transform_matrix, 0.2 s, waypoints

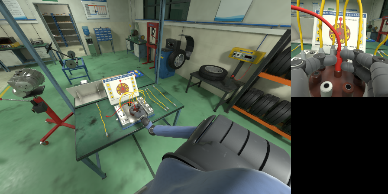R 796 -467 944, 98 -17 -5, -17 -99 0, 7, tips 0 -17 159, 15 10 161, -15 14 161. Base. Head -40 39. Camera 119 -64 1733, 59 -49 -64, -64 -77 0
matrix: 0.048 -0.167 0.985 0.796 -0.004 -0.986 -0.167 -0.467 0.999 0.004 -0.048 0.944; gripper: 0.007; thumb: 0.000 -0.017 0.159; index: 0.015 0.010 0.161; middle: -0.015 0.014 0.161
base: 0.000 0.000 0.000
head: -0.698 0.689

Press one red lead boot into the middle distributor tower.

matrix: 0.048 -0.166 0.985 0.797 -0.004 -0.986 -0.166 -0.467 0.999 0.004 -0.048 0.946; gripper: 0.000; thumb: 0.000 0.001 0.147; index: 0.015 -0.005 0.151; middle: -0.015 -0.004 0.151
head: -0.696 0.690
